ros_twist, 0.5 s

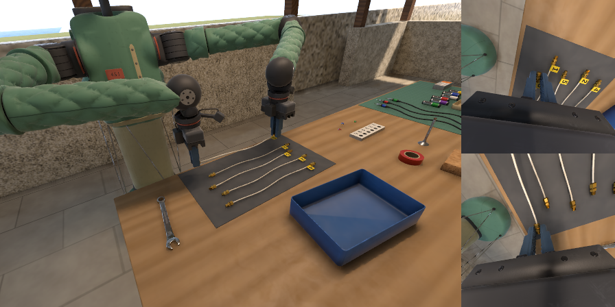R 682 87 856, 0 0 -100, 100 -7 0, 11. L 669 399 855, 0 0 -100, 99 16 0, 10. Camera 1228 -64 1232, -75 37 -54, 47 88 -5

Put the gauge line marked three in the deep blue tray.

right_twist: {linear: {x: 0.128, y: 0.061, z: 0.056}, angular: {x: 0.00, y: 0.00, z: -0.72}}
right_gripper: {position: 0.000}
left_twist: {linear: {x: 0.145, y: 0.032, z: 0.057}, angular: {x: 0.01, y: 0.01, z: 0.60}}
left_gripper: {position: 0.000}
